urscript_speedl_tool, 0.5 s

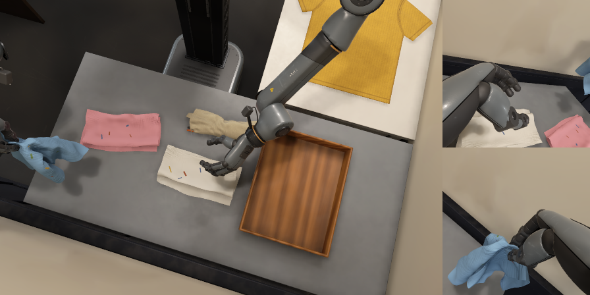R -506 771 168, 9 99 -10, -10 -9 -99, 0, tips 16 36 124, 24 53 125, 6 51 126, -13 48 121. L -38 938 176, -80 58 17, 21 0 98, 46, tips 16 -15 123, 26 -78 125, 6 -78 124, -15 -78 121. Base. Camera 1165, 0 98 20, 100 0 0

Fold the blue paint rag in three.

speedl(in_tool([0.135, 0.005, -0.128, 0.01, 0.00, 0.00]), a=5) # right
rq_move(255) # right
set_thumb([0.000, 0.000, 0.000]) # right
set_index([0.000, 0.000, 0.000]) # right
set_middle([0.000, 0.000, 0.000]) # right
set_ring([0.000, 0.000, 0.000]) # right
speedl(in_tool([0.000, 0.000, 0.000, 0.00, 0.00, 0.00]), a=5) # left
rq_move(132) # left
set_thumb([0.000, 0.000, 0.000]) # left
set_index([0.000, 0.000, 0.000]) # left
set_middle([0.000, 0.000, 0.000]) # left
set_ring([0.000, 0.000, 0.000]) # left
set_base([0.000, 0.000, 0.000])
